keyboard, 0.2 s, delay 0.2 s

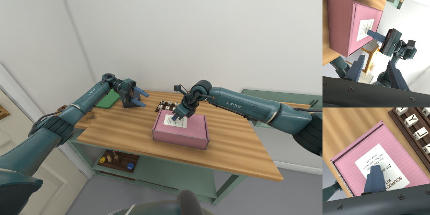R 67 370 411, -37 89 28, 61 0 80, 0. L -80 285 441, 87 30 -39, 33 -94 1, 50. Base. Camera 473, 0 60 80, 100 0 0

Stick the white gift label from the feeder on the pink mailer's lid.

-
